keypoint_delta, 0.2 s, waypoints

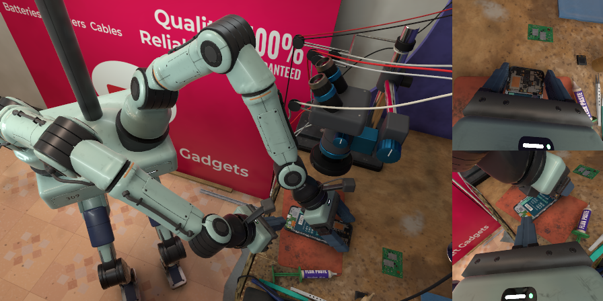R 124 729 430, 69 57 45, 55 0 -84, 0. L 286 762 426, 65 71 -28, -39 0 -92, 75. Camera 1534, 0 74 67, 100 0 0

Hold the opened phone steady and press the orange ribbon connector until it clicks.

R494499496500500500500500500 L500500500502500504498500496
